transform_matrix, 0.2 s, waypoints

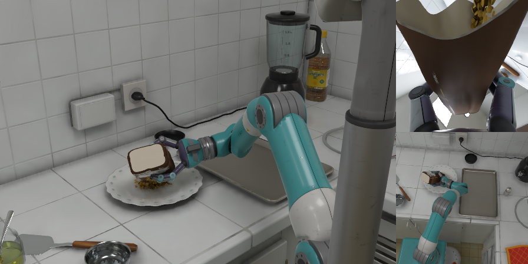R 549 29 108, 38 92 -11, -63 17 -75, 53, tips 0 -34 121, 10 34 123, -10 34 123. Camera -284 603 608, 70 -60 -39, -66 -75 -1
matrix: 0.672 -0.634 0.382 0.549 -0.357 0.175 0.918 0.029 -0.649 -0.753 -0.109 0.108; gripper: 0.053; thumb: 0.000 -0.034 0.121; index: 0.010 0.034 0.123; middle: -0.010 0.034 0.123

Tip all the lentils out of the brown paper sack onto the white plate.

matrix: 0.493 -0.782 0.380 0.569 -0.236 0.300 0.924 0.014 -0.837 -0.546 -0.037 0.123; gripper: 0.038; thumb: 0.000 0.002 0.109; index: 0.010 0.003 0.115; middle: -0.010 0.003 0.115
